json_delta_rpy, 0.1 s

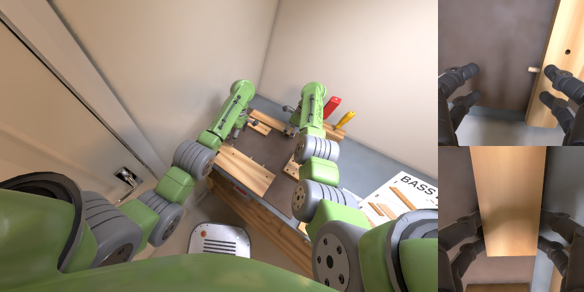R 664 -341 26, 0 0 -100, 84 -54 0, 56, tips 18 -36 146, 18 36 146, -18 36 146, -18 -36 146. L 573 -39 79, -1 -2 -100, -89 46 0, 75, tips 19 46 147, 18 -45 147, -18 -45 146, -18 45 146. Base. Camera 106 5 669, 55 5 -84, 10 -100 0

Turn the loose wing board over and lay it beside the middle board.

{"right": {"grip": 0.33}}
